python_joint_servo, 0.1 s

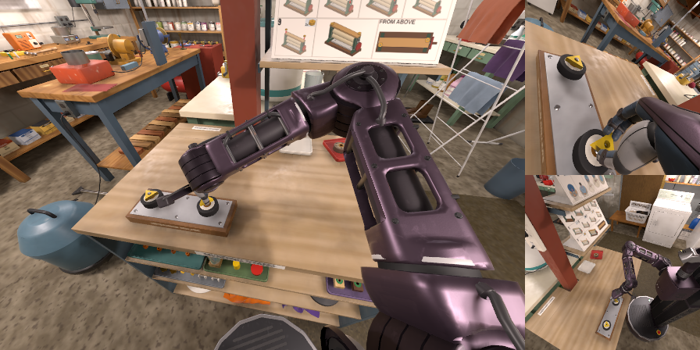R joints 112 19 -110 119 64 -68 95, 451 48 895, 0 0 -100, 97 25 0, 19, tips 13 25 104, 20 55 105, 5 56 105, -8 36 47, -18 35 43. Torso joints 540. Base. Head -15 44. Camera 130 -23 1265, 69 -19 -70, -27 -96 0
arm.servo_j([1.963, 0.327, -1.912, 2.086, 1.116, -1.192, 1.659])
arm.gripper.move(0.019)
arm.move_thumb(0.013, 0.025, 0.104)
arm.move_index(0.020, 0.055, 0.105)
arm.move_middle(0.005, 0.056, 0.105)
arm.move_ring(-0.008, 0.036, 0.047)
arm.move_little(-0.018, 0.035, 0.043)
torso.move(0.540)
base.move(0.000, 0.000, 0.000)
head.move(-0.269, 0.775)

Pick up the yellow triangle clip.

arm.servo_j([1.949, 0.323, -1.919, 2.086, 1.095, -1.191, 1.670])
arm.gripper.move(0.004)
arm.move_thumb(0.014, 0.034, 0.102)
arm.move_index(0.019, 0.050, 0.104)
arm.move_middle(0.005, 0.051, 0.104)
head.move(-0.267, 0.774)
